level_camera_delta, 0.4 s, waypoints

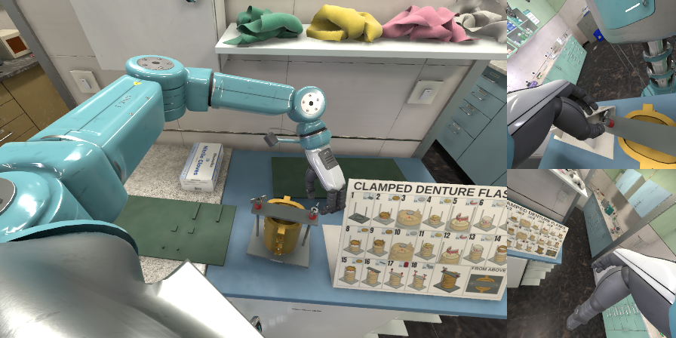R 505 91 -208, 0 100 0, 64 0 77, 96, tips 15 -12 123, 21 106 124, 4 106 125. L 152 415 319, 1 100 0, -56 1 83, 29, tips 15 -25 125, 24 -69 126, 6 -69 125. Base. Head 40 44. Camera 639, 0 70 72, 100 0 0

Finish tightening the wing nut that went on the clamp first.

R500500500t500500500 L447449509501480500540t500522500i500479500m500479500 B500500500
